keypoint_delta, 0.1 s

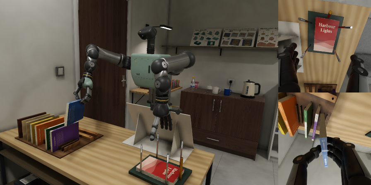R -346 309 1163, -15 88 -46, 98 8 -17, 8, tips 0 -14 144, 23 12 147, 0 12 146, -23 11 147. L 112 374 874, 0 100 -2, -51 -2 -86, 126, tips 0 81 142, 23 -79 144, 0 -80 144, -23 -79 144. Base. Camera 592, 1 21 98, 100 -4 0

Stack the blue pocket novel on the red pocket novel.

R498498529529487467513489482t500527485i500484493m500486494r500486494 L473481524513509518484489523t500500500i500500500m500500500r500499500 B500500500
